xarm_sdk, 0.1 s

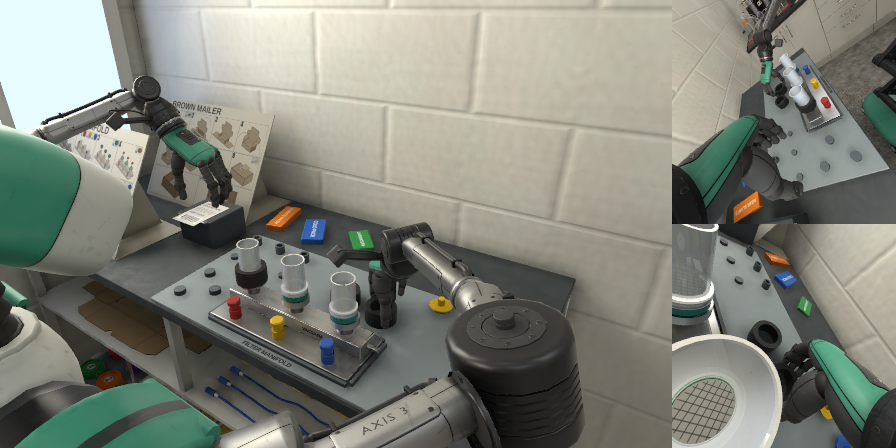R 602 -73 31, 0 0 -100, 75 66 0, 57, tips 15 9 125, 21 82 125, 4 79 126, -12 77 122, -28 76 109. L 530 316 187, 1 1 -100, -20 98 0, 70, tips 15 -4 125, 21 -89 125, 4 -90 126, -13 -90 122, -27 -90 109. Base. Camera -6 -434 564, 71 54 -45, 59 -80 -2
right.set_servo_cartesian([601.9, -73.0, 31.4, 179.9, -0.2, 131.7])
right.set_gripper_position(504)
right.move_thumb(14.9, 8.6, 124.6)
right.move_index(21.0, 81.9, 125.4)
right.move_middle(4.0, 79.2, 125.6)
right.move_ring(-12.2, 76.8, 121.7)
right.move_little(-27.8, 76.2, 109.3)
left.set_servo_cartesian([530.1, 316.1, 187.2, 179.8, 0.6, -168.5])
left.set_gripper_position(622)
left.move_thumb(15.2, -4.0, 124.6)
left.move_index(20.8, -89.2, 125.5)
left.move_middle(3.8, -89.5, 125.6)
left.move_ring(-12.7, -89.7, 121.8)
left.move_little(-27.1, -90.3, 108.8)
base.move(0.0, 0.0, 0.0)

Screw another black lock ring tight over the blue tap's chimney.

right.set_servo_cartesian([601.8, -73.0, 31.3, 179.9, -0.2, 131.7])
right.set_gripper_position(338)
right.move_thumb(15.9, 28.4, 122.6)
right.move_index(20.9, 71.6, 124.4)
right.move_middle(4.0, 75.3, 124.6)
right.move_ring(-12.2, 76.3, 121.6)
right.move_little(-27.7, 77.5, 109.2)
left.set_gripper_position(617)
left.move_thumb(15.5, -4.6, 124.6)
left.move_index(20.8, -89.9, 125.4)
left.move_middle(3.8, -89.7, 125.6)
left.move_ring(-12.7, -90.4, 121.7)
left.move_little(-27.2, -91.3, 108.8)
base.move(0.0, -0.1, 0.0)
